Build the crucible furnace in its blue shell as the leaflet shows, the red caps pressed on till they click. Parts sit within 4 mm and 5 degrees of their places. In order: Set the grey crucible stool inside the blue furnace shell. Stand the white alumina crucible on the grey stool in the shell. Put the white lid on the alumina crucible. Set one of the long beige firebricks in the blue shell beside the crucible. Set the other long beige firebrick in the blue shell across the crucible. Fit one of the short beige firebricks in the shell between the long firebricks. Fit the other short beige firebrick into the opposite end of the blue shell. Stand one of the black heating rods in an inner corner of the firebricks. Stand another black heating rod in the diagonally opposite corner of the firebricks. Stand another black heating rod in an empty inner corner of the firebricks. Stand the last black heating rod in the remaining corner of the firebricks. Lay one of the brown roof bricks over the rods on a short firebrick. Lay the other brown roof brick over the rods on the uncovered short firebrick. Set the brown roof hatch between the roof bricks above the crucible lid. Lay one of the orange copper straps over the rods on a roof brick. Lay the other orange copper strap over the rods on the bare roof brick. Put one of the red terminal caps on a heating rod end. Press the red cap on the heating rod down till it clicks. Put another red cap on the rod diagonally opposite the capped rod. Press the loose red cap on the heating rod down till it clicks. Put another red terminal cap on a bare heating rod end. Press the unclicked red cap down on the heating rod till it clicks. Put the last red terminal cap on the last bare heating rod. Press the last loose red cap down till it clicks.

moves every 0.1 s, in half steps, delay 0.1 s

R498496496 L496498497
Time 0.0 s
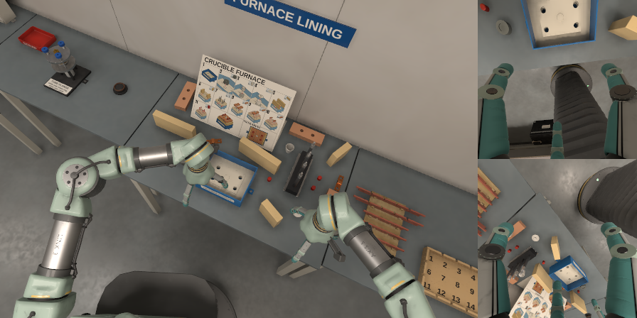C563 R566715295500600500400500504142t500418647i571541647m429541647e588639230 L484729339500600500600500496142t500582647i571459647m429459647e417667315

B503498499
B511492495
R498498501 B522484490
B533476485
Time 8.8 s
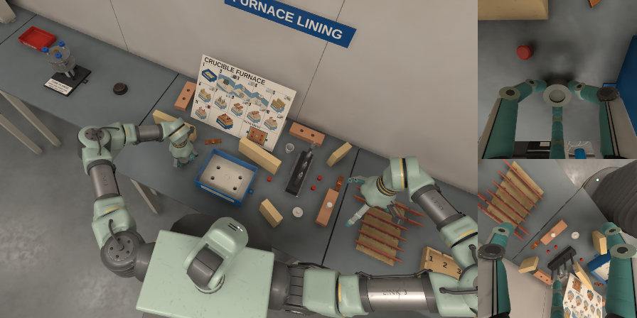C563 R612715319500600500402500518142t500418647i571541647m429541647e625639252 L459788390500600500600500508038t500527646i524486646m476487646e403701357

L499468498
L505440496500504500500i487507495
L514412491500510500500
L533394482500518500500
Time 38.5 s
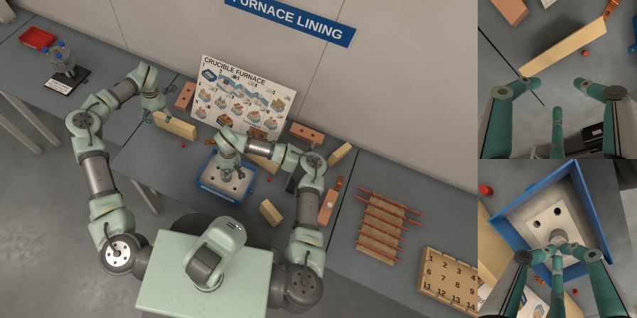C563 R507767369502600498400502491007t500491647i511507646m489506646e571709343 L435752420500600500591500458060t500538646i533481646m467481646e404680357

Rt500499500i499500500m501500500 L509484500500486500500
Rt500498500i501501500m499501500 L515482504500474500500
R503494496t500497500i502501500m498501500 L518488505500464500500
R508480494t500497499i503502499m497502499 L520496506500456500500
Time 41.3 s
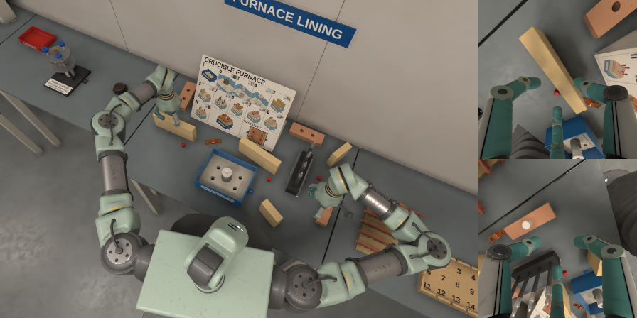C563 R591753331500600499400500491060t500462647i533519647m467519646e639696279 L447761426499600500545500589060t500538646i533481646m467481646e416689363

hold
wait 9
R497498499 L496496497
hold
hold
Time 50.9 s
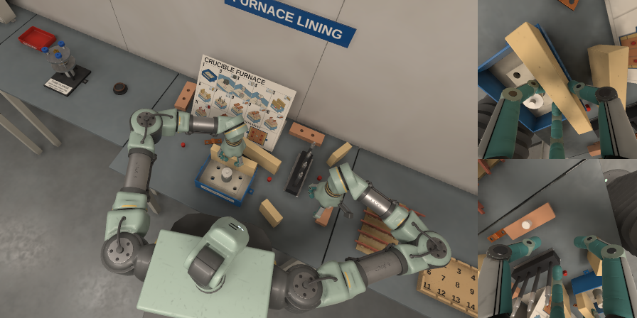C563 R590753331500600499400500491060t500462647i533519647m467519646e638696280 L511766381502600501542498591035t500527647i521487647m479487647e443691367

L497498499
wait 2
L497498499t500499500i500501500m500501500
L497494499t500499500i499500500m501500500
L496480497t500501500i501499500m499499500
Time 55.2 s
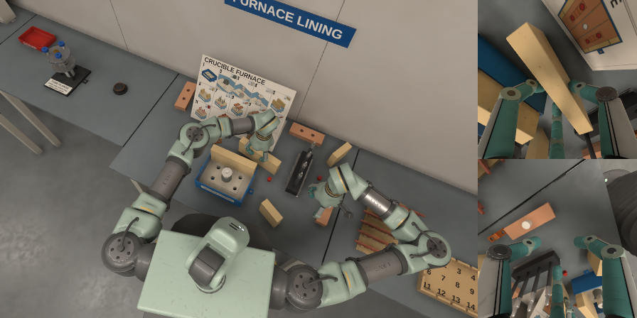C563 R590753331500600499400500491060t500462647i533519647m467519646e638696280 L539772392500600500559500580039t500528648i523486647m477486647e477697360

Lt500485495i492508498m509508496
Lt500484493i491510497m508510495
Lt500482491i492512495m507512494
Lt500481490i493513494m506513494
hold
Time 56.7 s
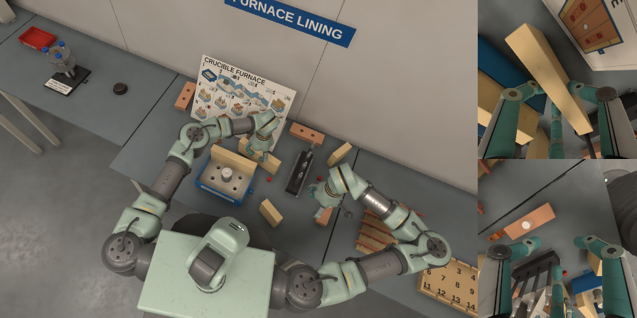C563 R590753331500600499400500491060t500462647i533519647m467519646e638696280 L539772392500600500559500580034t500526647i520486647m480486646e477697360

L496456497
L496426495499498498500
L494404492499496498500
L487380486500494500500
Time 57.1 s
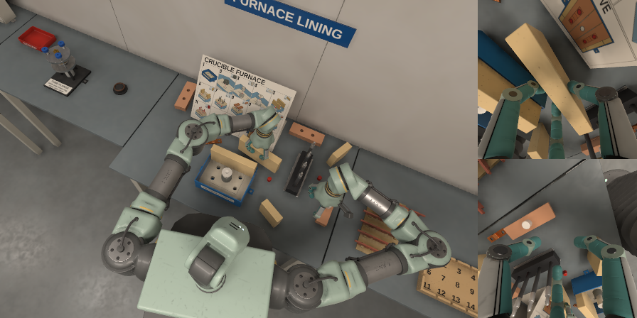C563 R590753331500600499400500491060t500462647i533519647m467519646e638696280 L539766392500600500559500581034t500526647i520486647m480486646e476694361

L479370479500492500500e474424506
L466372465500492500500
L450386451500490500500
L430418432500490500500
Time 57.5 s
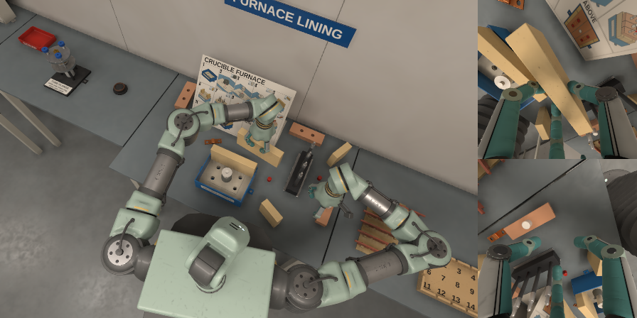C563 R590753331500600499400500491060t500462647i533519647m467519646e638696280 L536747389500600500556500583034t500526647i520486647m480486646e471682362

L414448417500490500500
L405474408500490500500
L401488403500490500500
L400494402498488501500
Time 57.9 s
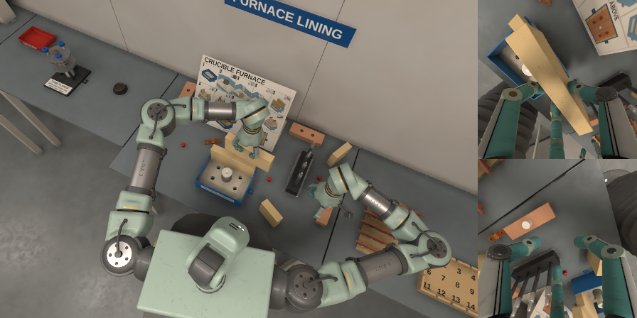C563 R590753331500600499400500491060t500462647i533519647m467519646e638696280 L523739377500600501551499586034t500526647i520486647m480486646e455674364

L400498402498490501500
L402506405498490501500
L409518411498492501500
L425534427498492501500
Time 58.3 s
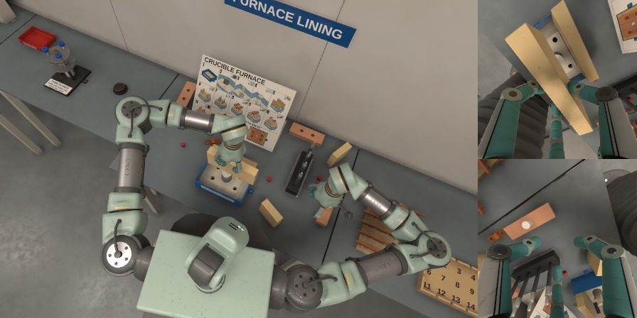C563 R590753331500600499400500491060t500462647i533519647m467519646e638696280 L507740362500600501546499589034t500526647i520486647m480486646e439674365

L446546446
L467550469500496500500
L482544482
L491528491
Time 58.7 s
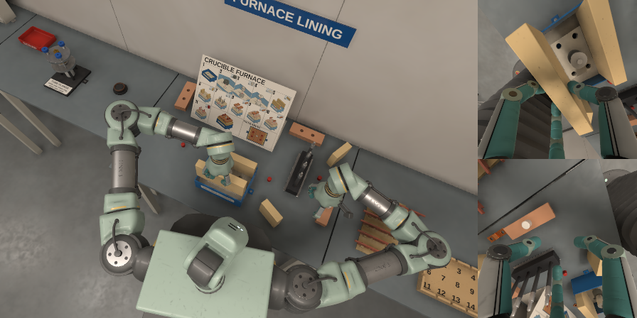C563 R590753331500600499400500491060t500462647i533519647m467519646e638696280 L499747353500600500543500590034t500526647i520486647m480486646e431679365

hold
L496502497
hold
L499496498
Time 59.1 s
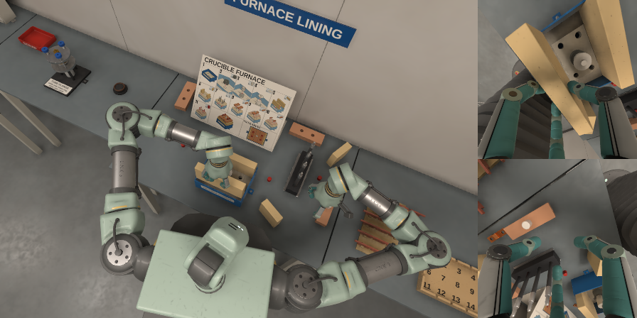C563 R590753331500600499400500491060t500462647i533519647m467519646e638696280 L498750353500600500543500590034t500526647i520486647m480486646e430682365

hold
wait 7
L497502499498498496500
L496508500497498493500
L495514498
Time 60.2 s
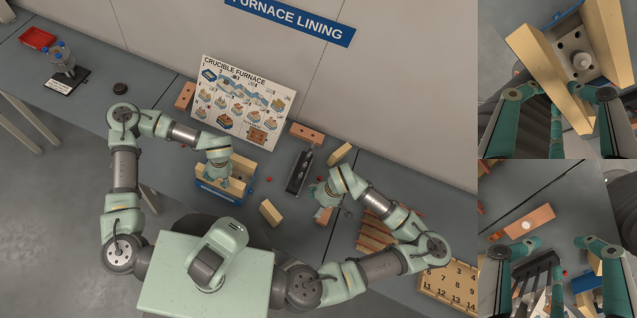C563 R590753331500600499400500491060t500462647i533519647m467519646e638696280 L499751353501600500543500590034t500526647i520486647m480486646e430682365

L493514499498500492500
L493514499
L494514501
L492510502499500498500
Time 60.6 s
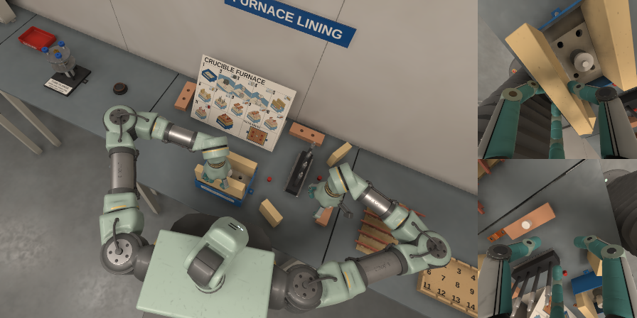C563 R590753331500600499400500491060t500462647i533519647m467519646e638696280 L498754353504600498542500591034t500526647i520486647m480486646e427685365

L490506503
L492504502500500500500
L493506499501500502500
L498508496502500504500
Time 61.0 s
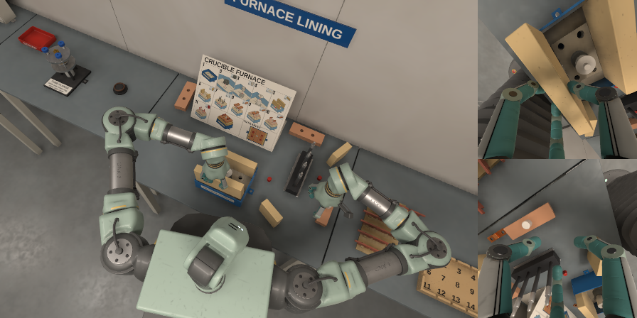C563 R590753331500600499400500491060t500462647i533519647m467519646e638696280 L497756354504600498542500591034t500526647i520486647m480486646e426687365

L500510496503500505500
L503512496503500505500
L504516494503500505500
L503524492501500506500
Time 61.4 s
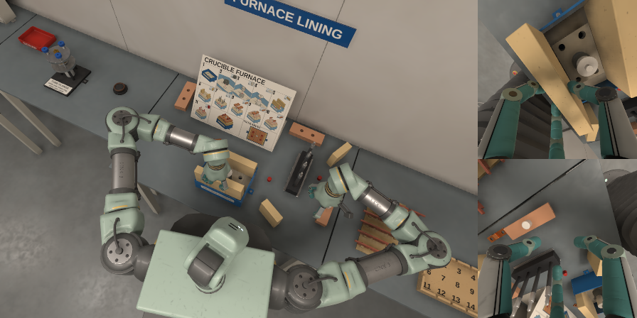C563 R590753331500600499400500491060t500462647i533519647m467519646e638696280 L498758353502600499542500591034t500526647i520486647m480486646e428687365

L500530491498500505500
L497530495
L497526495
L498522496
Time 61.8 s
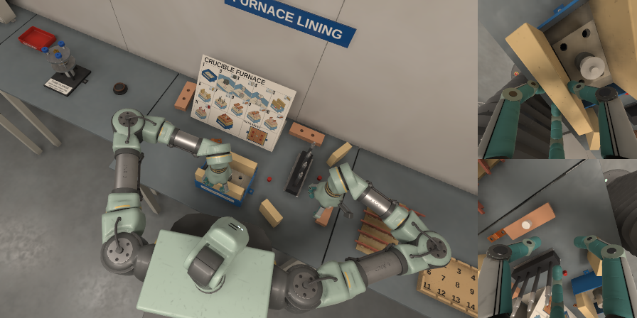C563 R590753331500600499400500491060t500462647i533519647m467519646e638696280 L498763353499600498542502591034t500526647i521486647m480486646e431690366

L498518496
hold
L496504497
hold
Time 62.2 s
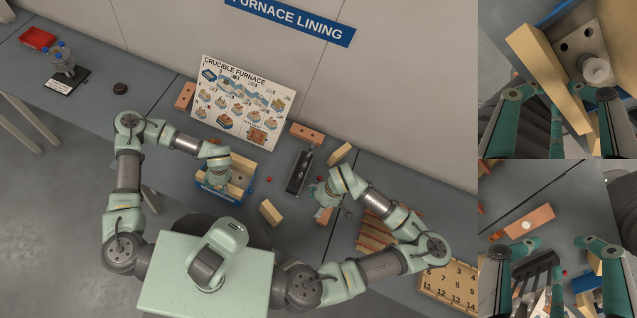C563 R590753331500600499400500491060t500462647i533519647m467519646e638696280 L498766352499600498542502591034t500526647i521486647m480486646e431693366

hold
hold
R511488504 L497498499t500499500i500501500m500501500
R529478510 Lt500500501i499500500m501500500
R560476523 Lt500501500i501499500m499499500
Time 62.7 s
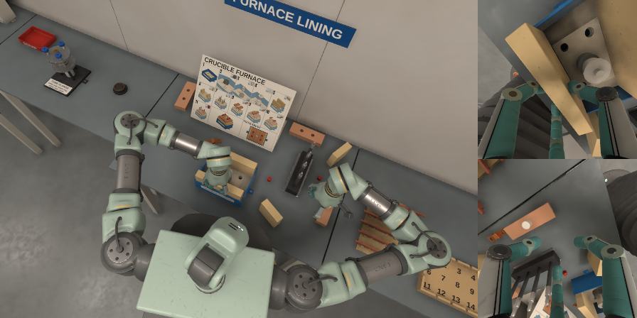C563 R591752331500600499400500491060t500462647i533519647m467519646e639695280 L498766352499600499542502591035t500527647i521486647m479486646e431693366

R585480535 L499496498t500502500i502499500m498499500
R605490543 L499480498t500503499i504499500m496499500
R614496548 L501462497t500508499i509497500m492497500
R615502545502500499500 L514440491500504500500t500509499i511496499m490496500
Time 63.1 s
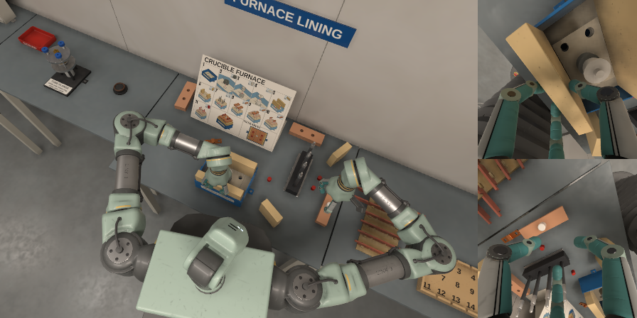C563 R602750336500600499400499491060t500462647i533519647m467519646e639694276 L498766352499600498542502591040t500530647i522484647m478484646e431693366

R607506542 L533430480500508500500t500506500i508497500m492497500
R584512533 L563438465500514500500
R562516524 L589452453502520499500i502500500
R535512512 L607472447502526499500m499500500
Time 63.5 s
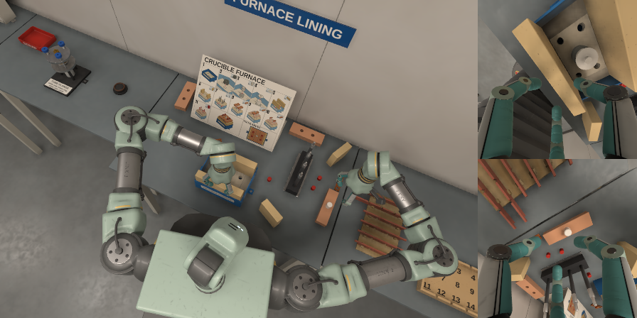C563 R620751343499600500400499491060t500462647i533519647m467519646e640693275 L502757350499600498545502589059t500538646i532481647m468481646e435686366

L616482440501532497500
L617492440499534498500
L617498440499534498500
L616504440501534497500
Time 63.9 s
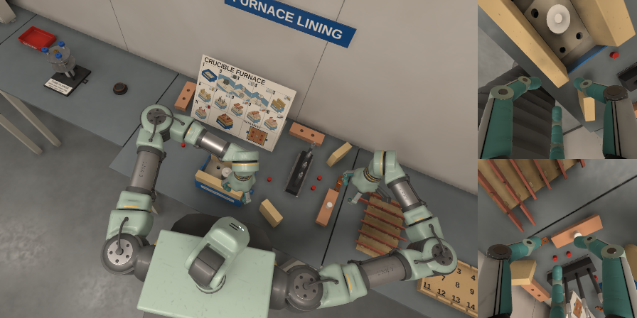C563 R624753345500600500400500491060t500462647i533519647m467519646e640694276 L520753342499600499559501581060t500538647i533481647m468481646e455684366

L616512440501532497500
L607526445501528497500
L594538451501524497500
L565546465501518497500
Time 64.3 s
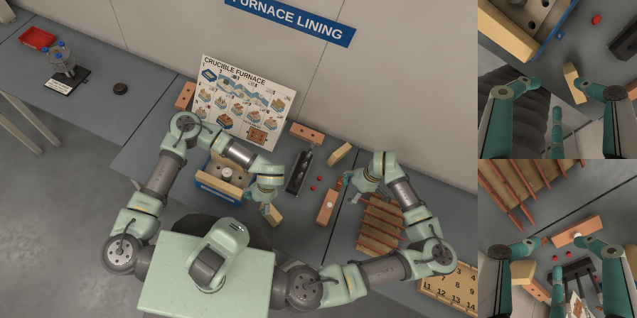C563 R624753344500600500400500491060t500462647i533519647m467519646e640694276 L539755333499600499572501569060t500538647i533481647m468481646e476685361

L541544478501514497500
L517532490
hold
hold
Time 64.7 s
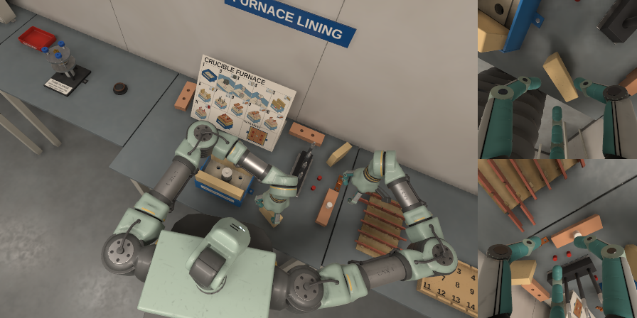C563 R624753345500600500400500491060t500462647i533519647m467519646e640694276 L548762328500600500578500562060t500538647i533481647m468481646e485690357

hold
L498498496500500500500
hold
hold
L497496499
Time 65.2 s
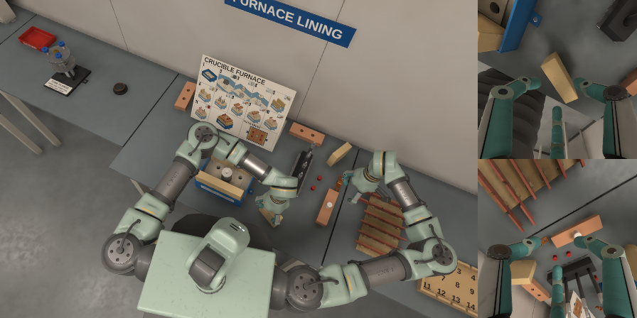C563 R624753345500600500400500491060t500462647i533519647m467519646e640694276 L548763328500600500578500562060t500538647i533481647m468481646e485690357

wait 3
L497512499
L497528499
L496542497500502500500
L496546497
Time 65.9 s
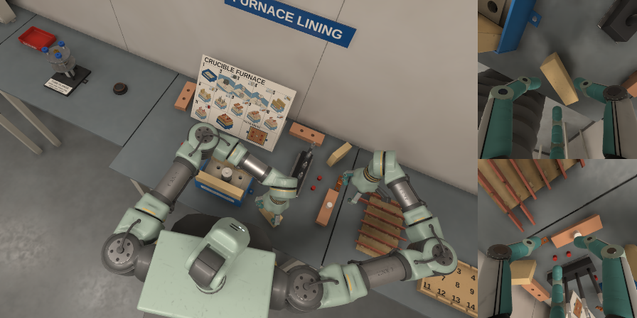C563 R624753344500600500400500491060t500462647i533519647m467519646e640694276 L548766328500600500578500562060t500538647i533481647m468481646e485691357

L497542499
L497534499
hold
hold
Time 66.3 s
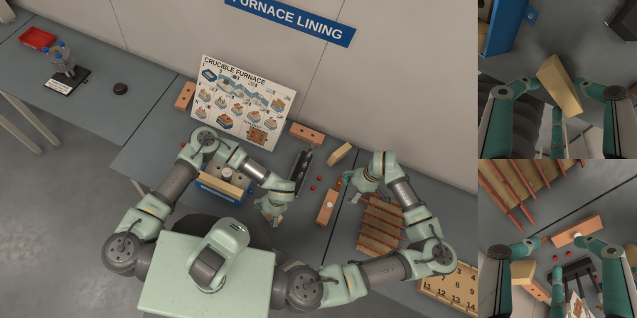C563 R624753345500600500400500491060t500462647i533519647m467519646e640694276 L548772328500600500579500561060t500538647i533481647m468481646e486696357

hold
hold
Lt500490500i492505500m508505500
Lt500487500i488507500m511507500
hold
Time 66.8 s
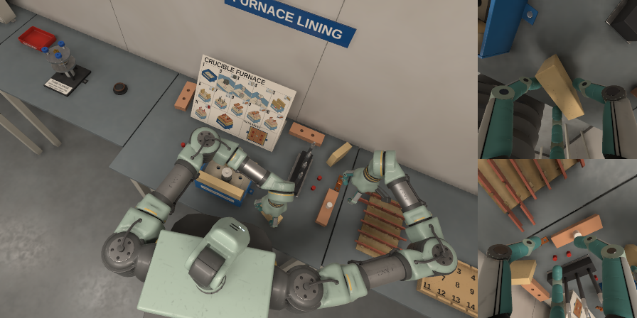C563 R624753345500600500400500491060t500462647i533519647m467519646e640694276 L548773328500600500579500561051t500533647i530483647m471483647e486697356

Lt500492500
Lt500490499i494504500m506504500
Lt500487497i493506498m507506499
Lt500485495i491508497m509508498
